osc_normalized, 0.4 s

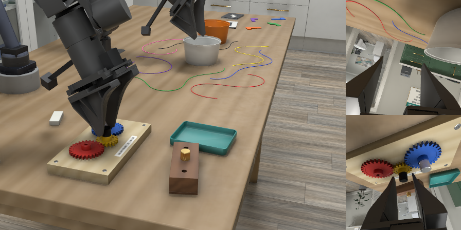R 348 -204 50, 50 -4 -86, 9 100 1, 34. L 358 297 103, 82 -7 -56, 0 99 -12, 75. Camera 708 -827 394, -32 85 -41, 94 35 2

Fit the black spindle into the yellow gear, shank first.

[0.004, 0.004, 0.359, 0.005, -0.014, 0.002, 0.10, 0.000, 0.000, 0.000, 0.000, 0.000, 0.000, -1.00]
